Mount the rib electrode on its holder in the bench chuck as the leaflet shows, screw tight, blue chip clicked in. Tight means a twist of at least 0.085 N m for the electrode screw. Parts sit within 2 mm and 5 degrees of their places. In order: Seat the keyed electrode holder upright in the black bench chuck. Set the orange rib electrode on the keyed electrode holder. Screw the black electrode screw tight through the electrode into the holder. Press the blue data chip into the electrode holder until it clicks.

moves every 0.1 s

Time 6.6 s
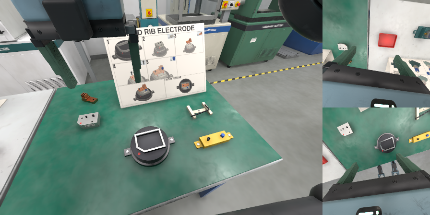C546 R472535300501600500599500517110e547498294 L376525275501600501401502483110e380485200 E492546

L494504493502498497500
L492506491502497496500
L492508490503497494500
L492510489503497493500
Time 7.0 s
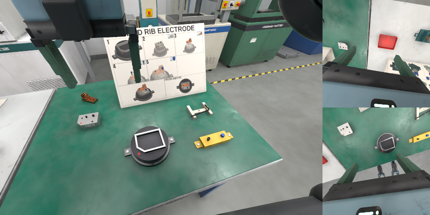C546 R472535300500600500599500517110e548498295 L374527271508600504402508480110e377490195 E492546

L493512489503497493500
L494514489503497492500
L496517491504498491500e483531486
L498519493504499490500e482535488
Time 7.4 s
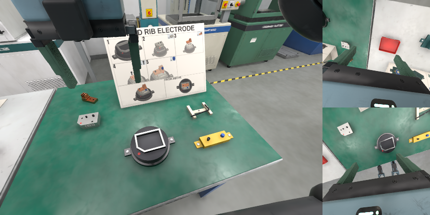C546 R472535300500600500599500517110e547498295 L371533267519598510405521477110e370500188 E492546

L502521496504500490500e483536492
L506521500504501490500e484538496
L511522503504503490500e485540501
L515521507504504489500e486540506
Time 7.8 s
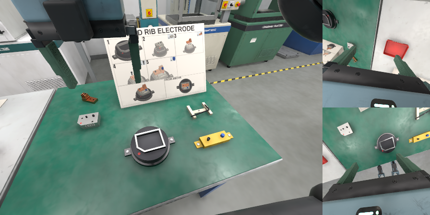C546 R472535300501600500599500517110e548498295 L374542267534593516409536481110e364517186 E492546

L520520511504506490500e487540512
L524519515504508491500e489539517
L527519519504511492500e490539526
L527519524505514494500e492538533
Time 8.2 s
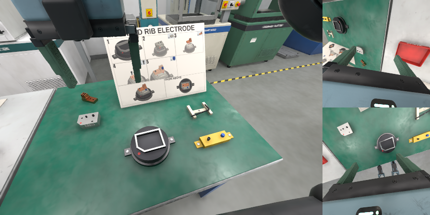C546 R473535300501600500599499517110e548498295 L383550273548586517413549494110e358534193 E492546

Re499499500 L527521529506517496500e495534539
L527523532506519499500e499530545
L528522535507521502500e502521547
L530523536507523504500e506515549
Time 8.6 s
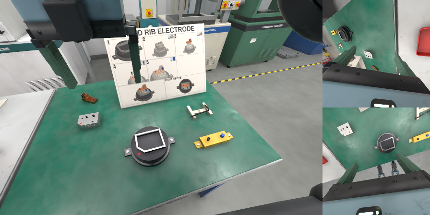C546 R472535300501600500599499517110e548498295 L395560287553584510417550523110e358547212 E492546

L531521536507524506500e509509550
L532519534507525508500e512505548
L532516532507525510500e515500548
L531513530507524511500e517495545
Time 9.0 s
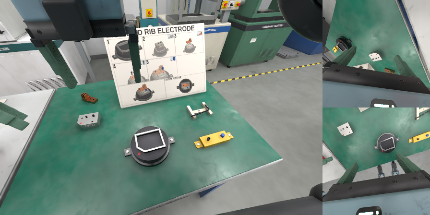C546 R472535300501600500599499517110e548498295 L408567302545589500427537557110e362549234 E492546

L530510527507523512500e518490541
L528507524507522512500e519489537
L525505522506521512500e519485533
L521503519505519512500e519484529
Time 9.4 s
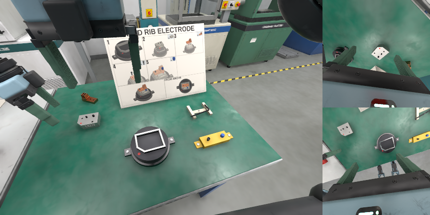C546 R472535300501600500599499517110e547498295 L420571313528596496445519581110e370544250 E492546

L519501517505517513500e519485526
L516500515505515512500e517485521
L513500512504513510500e515486517
L510498510503511509500e514488515
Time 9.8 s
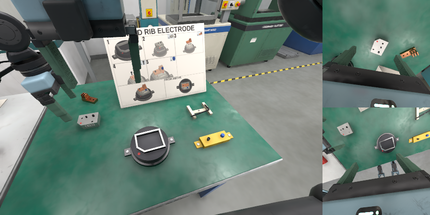C546 R472535300501600500599499517110e547498295 L427571319510599498463506593110e377538260 E492546

L508498508502509508500e513489513
L506498506501506506500e509492508
L503498504501504503500e505494504
L501500502501502501500
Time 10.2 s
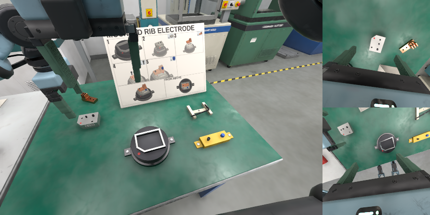C546 R472535300501600500599500517110e547498295 L430570322501600499473501596110e382534264 E492546

hold
hold
hold
R509500501 L500507500500500501462
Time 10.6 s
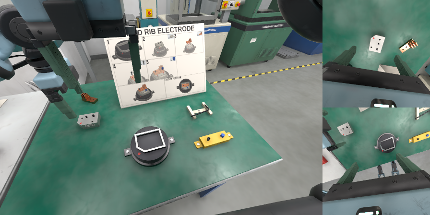C546 R473535300501600500599499517110e548498295 L430571322500600500473500596110e382534264 E491546

R520500501 L500515500
R532500502 L501520500
R541500503 L501521500
R547500504e546502503 L500520500
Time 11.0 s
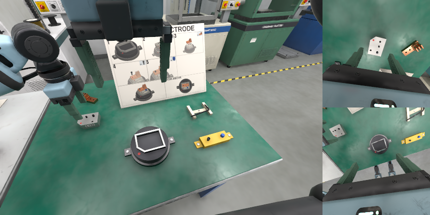C546 R487535301500600500599500517110e560498297 L430579322500600500474500596072e381538264 E492546

R550500504e549503500 L500518500
R551499503e549504497 L500515500
R551500503e548507495 L500512500
R552500504e547509493 L500508500
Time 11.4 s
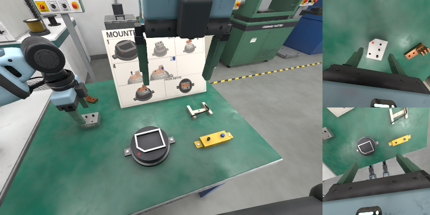C546 R509535303500600500599500517110e581500296 L430585322500600500473500596072e381541263 E492546

R552500504e546511491
R552500503500500500500e545511488
R551500503e542512486
R551500504e543514483
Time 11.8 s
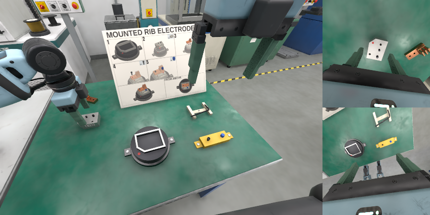C546 R532535305500600500599500517110e601505292 L430586322500600500473500596072e381541264 E492546

R552500504e539515482
R551500504e537515480
R551500503e535517479
R547500503e530515479
